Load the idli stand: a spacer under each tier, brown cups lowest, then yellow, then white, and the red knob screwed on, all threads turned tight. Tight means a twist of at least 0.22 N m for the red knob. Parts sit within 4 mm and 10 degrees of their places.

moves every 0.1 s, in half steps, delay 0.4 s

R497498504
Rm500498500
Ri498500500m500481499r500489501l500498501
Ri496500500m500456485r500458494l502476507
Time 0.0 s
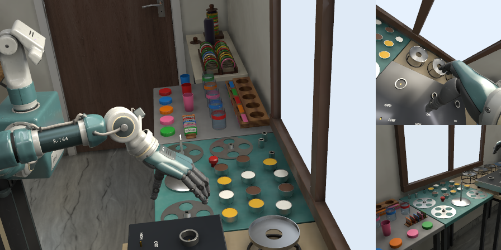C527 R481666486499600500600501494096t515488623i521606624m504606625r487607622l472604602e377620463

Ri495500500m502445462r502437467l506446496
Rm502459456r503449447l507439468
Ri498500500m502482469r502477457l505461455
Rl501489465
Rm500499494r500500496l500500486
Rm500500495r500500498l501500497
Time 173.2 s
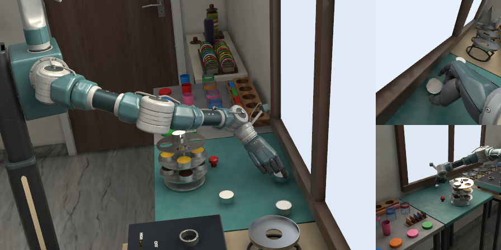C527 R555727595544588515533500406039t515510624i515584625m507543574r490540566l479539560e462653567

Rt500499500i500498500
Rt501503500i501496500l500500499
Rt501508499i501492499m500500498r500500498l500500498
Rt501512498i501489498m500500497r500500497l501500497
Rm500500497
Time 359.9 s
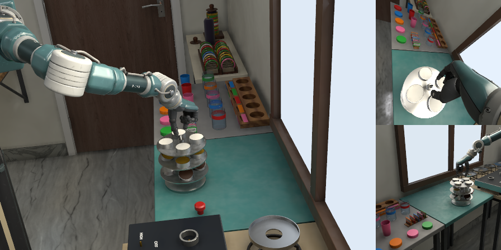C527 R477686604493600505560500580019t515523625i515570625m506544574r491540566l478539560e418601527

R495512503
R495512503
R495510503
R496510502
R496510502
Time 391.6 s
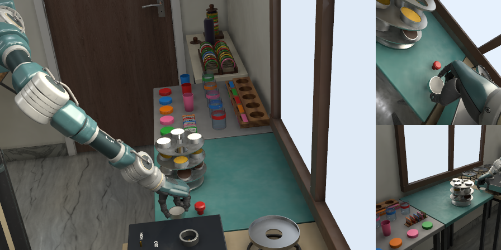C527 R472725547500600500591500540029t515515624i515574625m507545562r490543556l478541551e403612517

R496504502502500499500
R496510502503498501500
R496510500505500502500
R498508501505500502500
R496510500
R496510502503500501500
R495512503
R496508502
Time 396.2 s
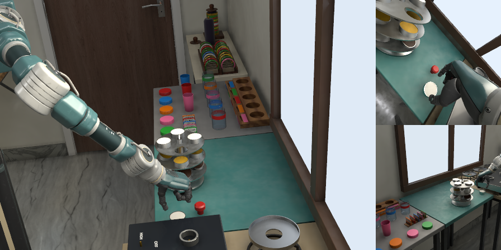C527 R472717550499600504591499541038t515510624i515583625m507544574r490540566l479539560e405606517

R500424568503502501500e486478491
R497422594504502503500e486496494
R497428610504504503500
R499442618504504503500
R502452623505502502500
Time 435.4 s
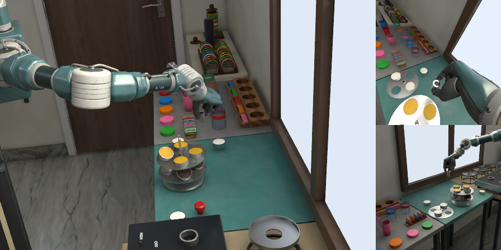C527 R498682620479594527579500562008t516530624i516561625m506545563r490543556l478542551e428616536

R518598513502508499500e513558545
R505608504502506499500e507562539
R501606502499506498500
R496602502
R496590502
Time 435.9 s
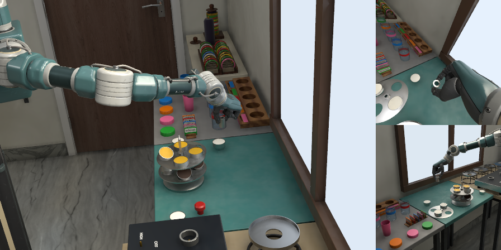C527 R512696630480594528583501556008t516530624i516561625m506545563r490543556l478542551e438624555

R496568500
R496544500
R497522499
R496510502
hold
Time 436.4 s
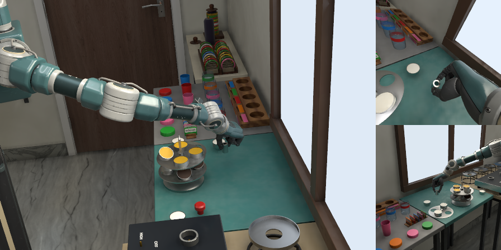C527 R513721630481594528584501554008t516530624i516561625m506545563r490543556l478542551e438639564

Rt500512496
hold
hold
hold
hold
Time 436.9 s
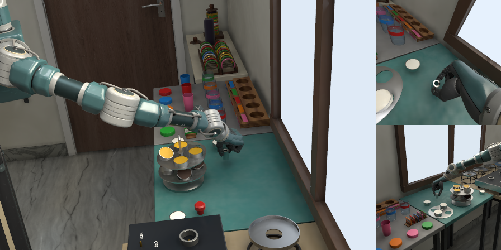C527 R513726630482594528584500554008t516530624i516561625m506545563r490543556l478542551e438645567

hold
R496496500
hold
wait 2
R496500502502500499500
R496504502
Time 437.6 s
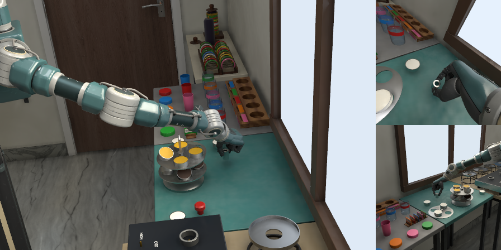C527 R513726630482594528584500554007t515530624i516561625m506545563r490543556l478542551e438645567

R496508500501500497500
R496508502
R496508502
R496508502t502512497
R496510500
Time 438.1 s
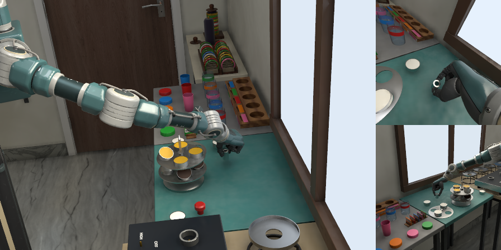C527 R513727630482594529584500554007t515530624i516561625m506545563r490543556l478542551e437645566

R496510502
R496510502
R498508501
R496506500
R496498500
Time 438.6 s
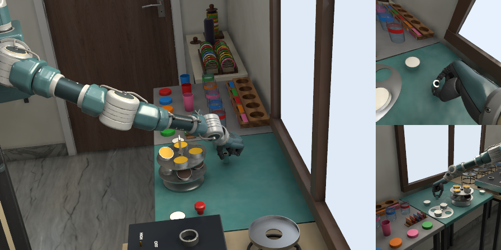C527 R513730630483594529584499554007t516530624i516561625m506545563r490543556l478542551e437647568

hold
hold
hold
hold
hold
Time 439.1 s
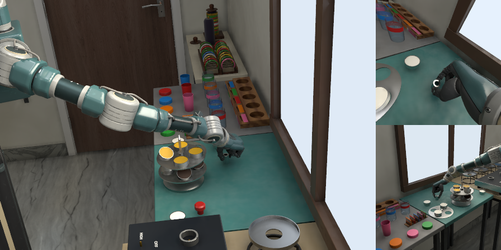C527 R513731629483594529584499554007t516531624i516561625m506545563r490543556l478542551e436649569

hold
Rt501509498i501491498
R496496502t500503499i500497499
Rt500499500i500501500
Rt500499500
Rt500498500i500502500
Rt500498500i500502500
Rt500494500i500506500m500500502r500499501l500499501
Ri500507500r500500503l500499504
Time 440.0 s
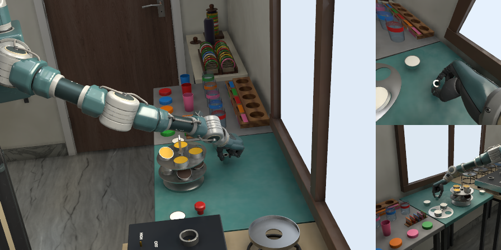C527 R513731629483594529584499554009t516529624i515562625m506545563r490543556l478542551e437649569

Rm500498507r500498506l500499503
Rt499499500m500498508r500499503l501499505
Rt499499500m500499507r500497504l501499504
Ri499501500m500500505r500498503l501499504
Rm500500502r500499503
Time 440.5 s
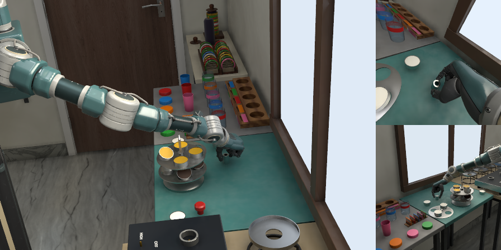C527 R513731630483594529584499554017t516524624i516568625m506545564r490542557l478541553e437649569

Rm500501502r500500502
Rl500500501
Rr500501502
hold
hold
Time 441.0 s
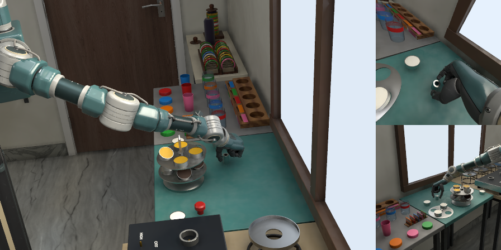C527 R513731630483594529584499554020t515522624i515572625m507543574r490540565l479539559e437649569

R496478500499500503500
R493458499t500497500i500503500
R487432500498500501500t500491500i500509500
R471424506t500488500i500511500
R456420512
R442428515e499424451
R431436516497498499500e499420460
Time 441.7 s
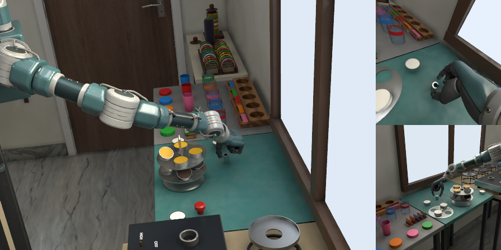C527 R513726629482594529585500553023t515521624i515573625m507544575r490540566l478539560e437646567

R424442515494494497500e495422464
R415450511485488492500
R412456504478480484500
R409462494472474481500
R408468483470472477500e472482451
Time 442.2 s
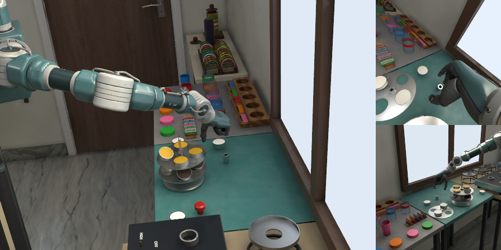C527 R501708632483595527584500554038t515510624i515583625m507544575r490540566l478539560e437627554

R412474470470470473500
R418478455471468470500
R428480445472468467500
R433490438474470468500
R443496430478472471500
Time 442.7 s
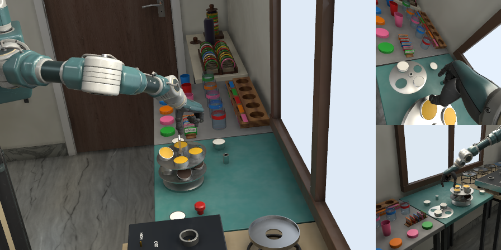C527 R480698630495600505572500569038t515510624i515583625m507544575r490540566l478539560e434613545

R453500428482476474500
R470504439487482480500
R482508457492488489500
R491508478495494496500
R495504491
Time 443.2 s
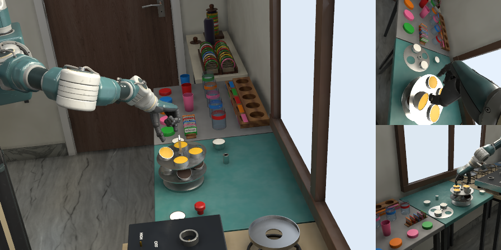C527 R465695614524596486552500585038t515510624i515583625m507544575r490540566l478539560e422614529

R496500497499500498500
hold
hold
hold
hold
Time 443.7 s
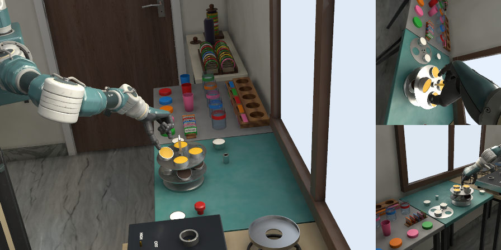C527 R462696605532593483546500589038t515510624i515583625m507544575r490540566l478539560e413616521

hold
hold
R499500503
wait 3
R496500502502500499500
R496504500514500493500
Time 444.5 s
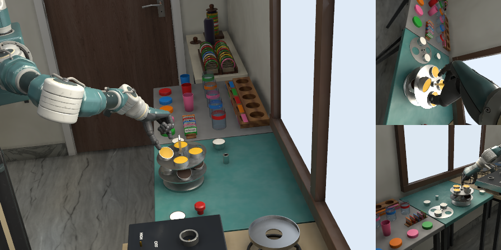C527 R462696605533593483546500589038t515510624i515583625m507544575r490540566l478539560e412616521

R496510497525500487500
R494514497519498490500
R495512498509498495500
R499510503
R499512503
R499512503
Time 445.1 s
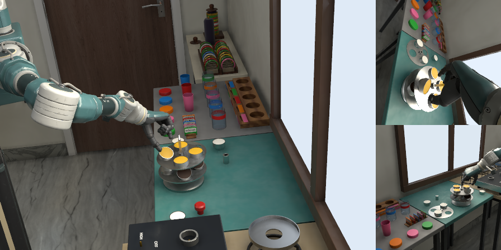C527 R463698605538592492546489588038t515510624i515583625m507544575r490540566l478539560e409619518

R496512500
R496512500
R498510501
R499510503
R499512503
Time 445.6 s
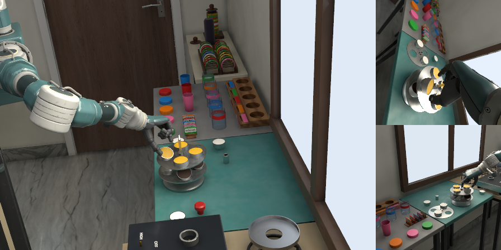C527 R463701605538592494545487588038t515510624i515583625m507544575r490540566l478539560e409620518

R496512502
R496512502
R496510502
R498510501
R498512501
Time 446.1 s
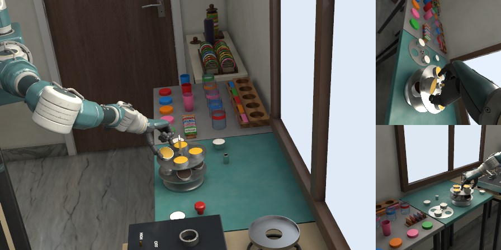C527 R463704605538592494545487588038t515510624i515583625m507544575r490540566l478539560e410621519

R498512501
hold
hold
hold
Rt500507500i500495500
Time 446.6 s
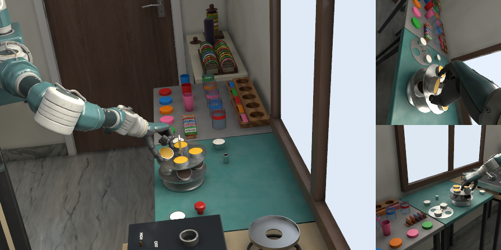C527 R463707605538592494545487588038t515510624i515583625m507544575r490540566l478539560e411623519

hold
Ri500495500
Rt500499500i500495500
Ri500495500
Ri500495500
Rt501503500i501498500
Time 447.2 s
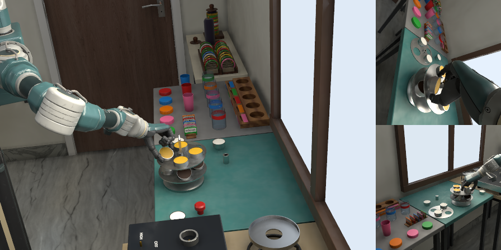C527 R463707605538592494545487588033t515514624i515580625m507544575r490540566l478539560e411623520

Rt501508499i501494499m500500498r500500498l501500498
Rt501513499i501490498m500500497r500500497
Ri501489498m500500497l501500497
Rt501512499i501488498m500500497r500500497
Rm500500497r500500497l501500497
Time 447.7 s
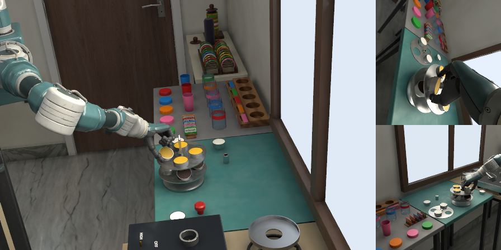C527 R463707605538592494545487588031t515513624i515575626m507544575r490540566l478539560e411623520

Rm500500497r500500497
Rm500500497r500500497l500500498
Rm500500497r500500497l500500498
hold
Rm500500497r500501498l500501498
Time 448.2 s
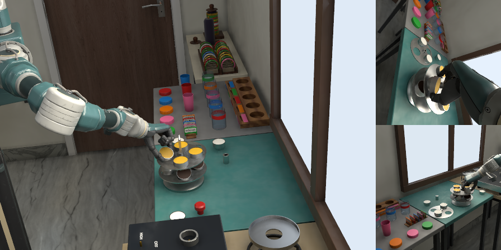C527 R463707605538592494545487588028t515516624i515574625m507544570r490540561l479539556e411623520

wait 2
R496492502495500496500m500501498r500501499l500501499e503488501
R495484503492500493500
R493480504490500489500
R493484504486500487500r499501499l500501499
R494484505483500484500
R494486505482500482500
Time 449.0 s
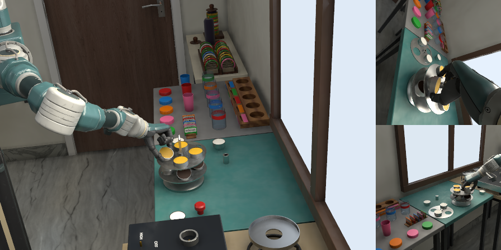C527 R463707605539592493545487588029t515516624i515574625m507544564r490541557l479540552e411623520

R494488505482500482500
R494492505482502482500
R492496506480502483500
R491500505480500483500
R493502504483500484500
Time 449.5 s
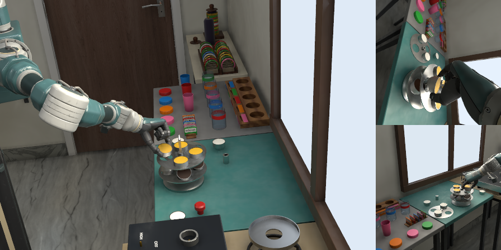C527 R462703606549585483544493590029t515516624i515574625m507545563r490542556l478542551e414622522

R493502504484500486500
R495502503486500487500
R496500505488500490500
R496500502495500494500
hold
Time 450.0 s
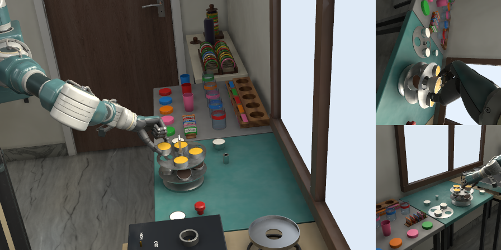C527 R461702606560574470544501590029t515516624i515574625m507545563r490542556l478542551e419624527

hold
Rt499512498r500501500
hold
hold
hold
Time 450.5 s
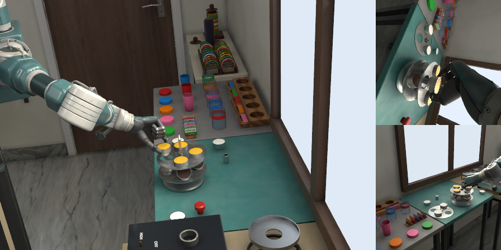C527 R461702606565567464544505590029t515516624i515574625m507545563r490542556l478542551e422626530

R488484490504500498500
R476472476507500496500
R461468451507500496500
R452478430t501512499
R459500413502502499500
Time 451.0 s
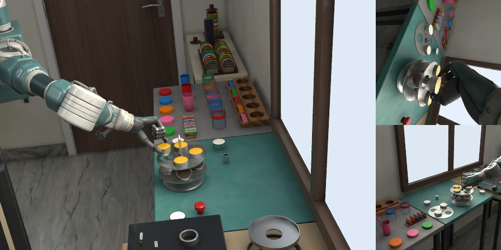C527 R461702606565567464544505590029t514516624i515574625m507545563r490543556l478542551e422626530

R477524408500502500500
R501546411
R520556417500502500500
R537564429
R546568437500502500500
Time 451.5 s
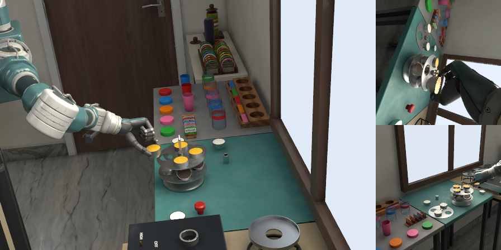C527 R453697593567567467545500590029t514516624i515574625m507545563r490543556l478542551e404623515

R552572452498502501500
R548572463
R536560479
R519544490
R505524497
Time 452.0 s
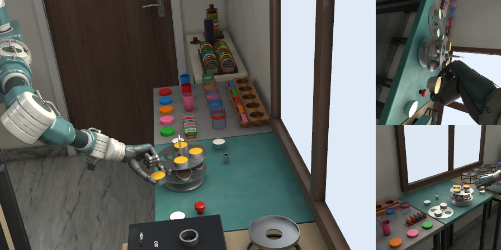C527 R459711573566567466546500589029t514516624i515574625m507545563r490543556l478542551e396622511

R500510500
Rt502512498
hold
hold
hold
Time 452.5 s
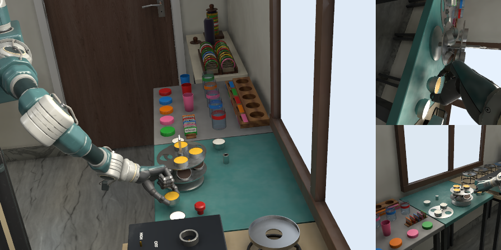C527 R467725567565567465546501589029t514516624i515574625m507545563r490543556l478542551e404626515

hold
R498500501
R499504503498502501500
R501508502
R502510504498500501500
R503510501
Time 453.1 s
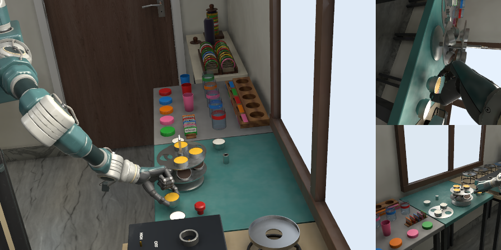C527 R467726567565567465546501589029t515516624i515574625m507545563r490543556l478542551e404627516

R501508502
R501508502
R501510502
R501510502
R501510502
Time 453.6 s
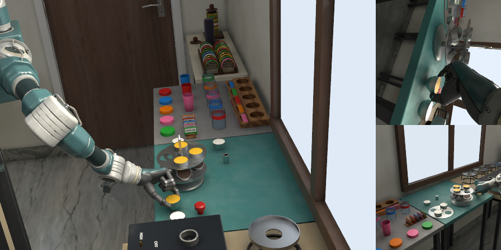C527 R468728567565567464547502588029t515516624i515574625m507545563r490543556l478542551e406628517

R503508501
R498498501
hold
hold
hold
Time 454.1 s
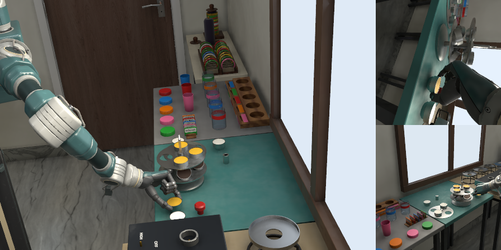C527 R468731567565567464547502588029t515516624i515574625m507545563r490543556l478542551e407629518

hold
hold
hold
hold
Rt500509499i501491499
